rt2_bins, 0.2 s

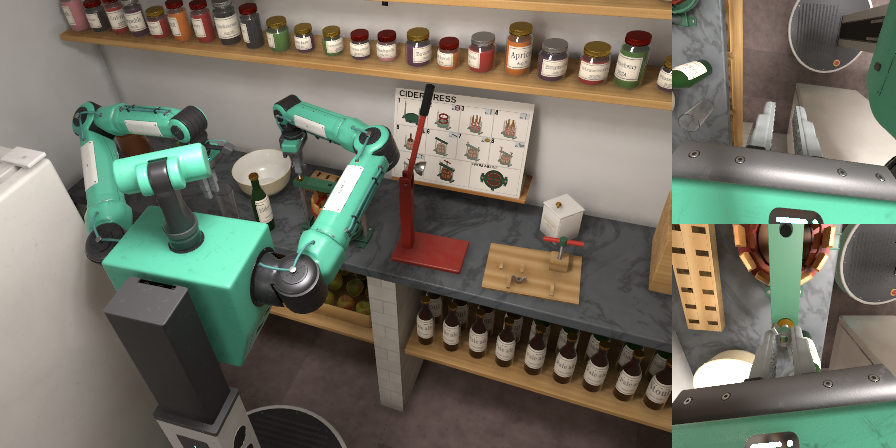R 638 -3 253, -1 0 -100, -100 -9 1, 17. L 318 102 400, 0 -2 -100, -99 14 0, 21. Base. Camera -681 -702 1341, 67 31 -67, 32 -94 -11

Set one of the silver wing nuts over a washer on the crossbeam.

0 128 130 125 128 128 125 255 128 128 128 128 128 128 207 128 128 128
